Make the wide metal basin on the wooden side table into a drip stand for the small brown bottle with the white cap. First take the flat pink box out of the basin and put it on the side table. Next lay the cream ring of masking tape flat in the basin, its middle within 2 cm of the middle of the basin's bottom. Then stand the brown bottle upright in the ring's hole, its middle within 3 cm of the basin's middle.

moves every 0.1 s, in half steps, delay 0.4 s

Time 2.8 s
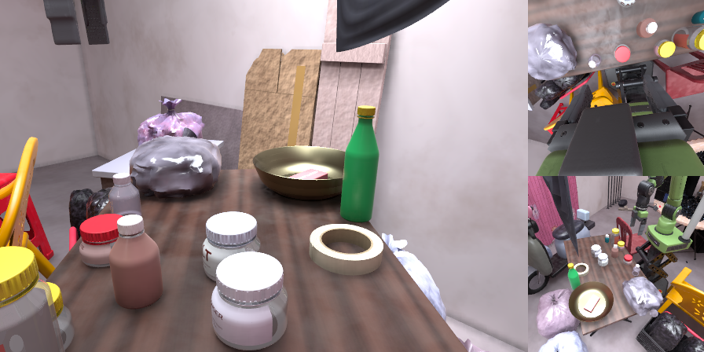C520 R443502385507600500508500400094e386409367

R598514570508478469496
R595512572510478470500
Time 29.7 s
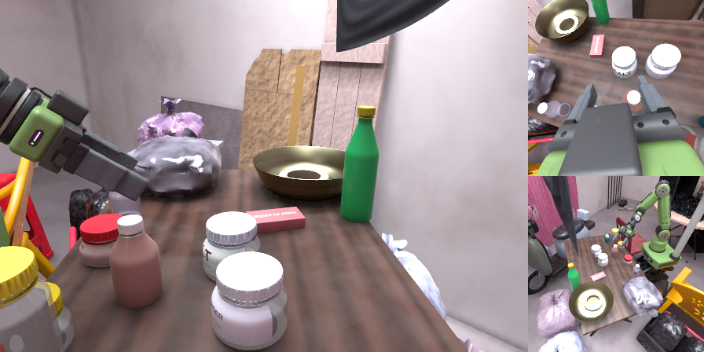C520 R456541355571562533542501409076e383453343

hold
hold
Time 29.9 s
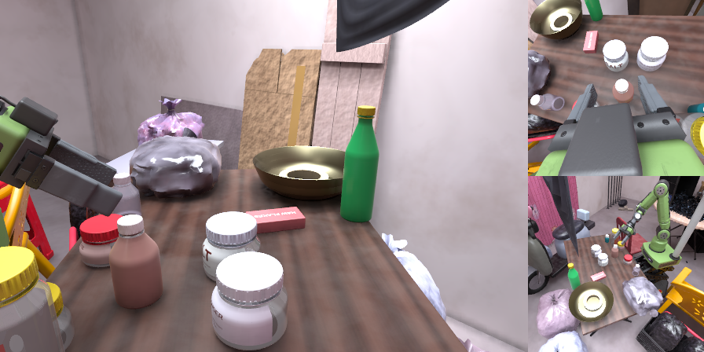C520 R453543349572561533541501409076e385454340

hold
R500500500
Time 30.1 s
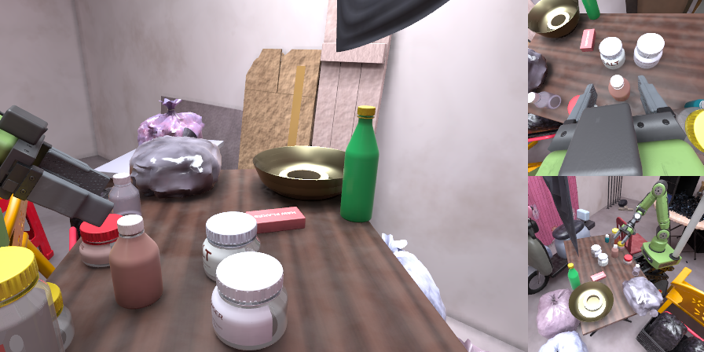C520 R453543349572561533541501409076e385454340

hold
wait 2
R511522507
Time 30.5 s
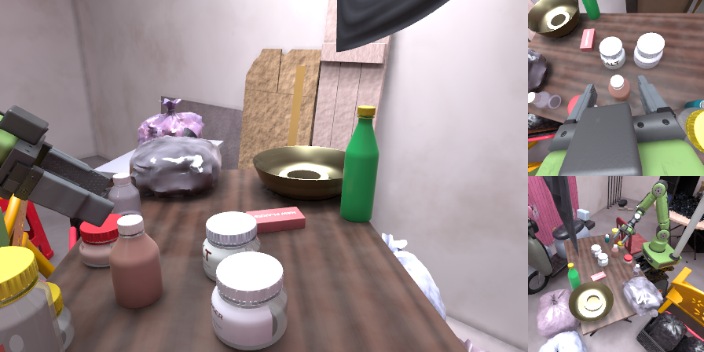C520 R453543349572562533541501409076e385454340

R522546512
R531566516
